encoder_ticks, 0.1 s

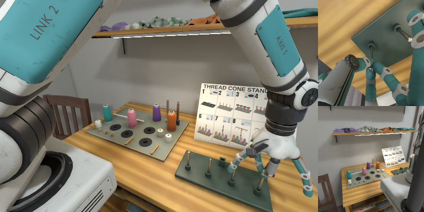R joints 49 37 98 -1 43 -48, 428 -428 119, 1 -3 -100, 100 0 1, 3, tips 0 -8 147, 89 -29 145, 6 8 147, -7 9 147, -89 -29 145. Torso joints 703. Base. Camera 11 -301 490, 80 43 -42, 46 -89 -3
2606,2466,3165,2038,2540,1497,3,0,-8,147,89,-29,145,6,8,147,-7,9,147,-89,-29,145,703,0,0,2048

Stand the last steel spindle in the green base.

2606,2474,3164,2037,2534,1497,0,0,0,142,89,-29,145,0,2,142,-2,1,142,-89,-29,145,703,0,0,2048
